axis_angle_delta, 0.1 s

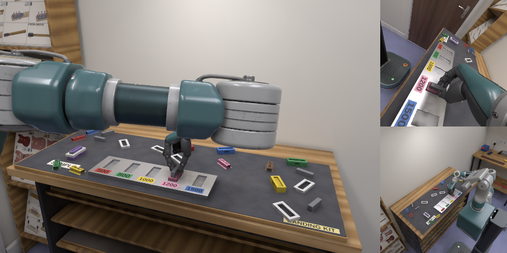R 429 -280 58, -9 4 -100, 9 100 3, 8, tips 15 34 125, 25 56 126, 7 58 125, -10 43 57, -22 41 52. Base. Camera -243 -544 456, 89 30 -36, 32 -95 1

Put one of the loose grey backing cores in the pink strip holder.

position: 0.4 0.0 -0.3; rotation: -0.26 -0.96 0.00 0.4; gripper: 0.0; thumb: 0.2 0.8 -0.2; index: -0.2 -0.6 -0.2; middle: 0.0 -0.3 -0.2; ring: 0.0 0.0 0.0; little: 0.0 0.0 0.0
base: 0.0 0.0 0.0
